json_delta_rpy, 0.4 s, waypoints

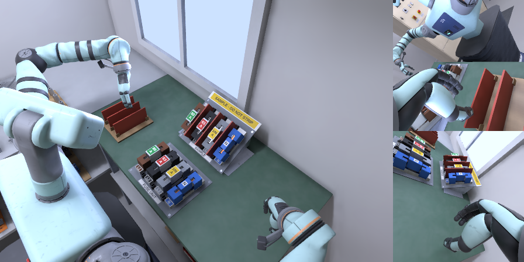R 459 -365 152, 0 0 -100, 67 74 0, 37, tips 12 14 104, 18 64 105, 3 65 105. L 436 298 139, 4 -4 -100, 47 88 -1, 38, tips 13 -14 104, 18 -64 105, 3 -64 105. Base. Camera 145 -424 803, 44 49 -76, 74 -67 0

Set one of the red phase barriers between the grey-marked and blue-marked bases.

{"right": {"thumb": {"thumb_x": 0.1, "thumb_y": -0.4, "thumb_z": 0.0}, "index": {"index_x": 0.0, "index_y": -0.1, "index_z": 0.0}, "middle": {"middle_x": 0.0, "middle_y": -0.1, "middle_z": 0.2}}, "left": {"position": {"x": 5.8, "y": 34.5, "z": -27.6}, "rotation": {"roll": 1.9, "pitch": 2.2, "yaw": 26.3}, "thumb": {"thumb_x": 0.1, "thumb_y": -0.1, "thumb_z": 0.0}, "index": {"index_x": 0.0, "index_y": -0.6, "index_z": 0.0}, "middle": {"middle_x": 0.0, "middle_y": -0.8, "middle_z": -0.2}}, "base": {"forward": 0.2, "left": 0.0, "turn_left": 0.0}}
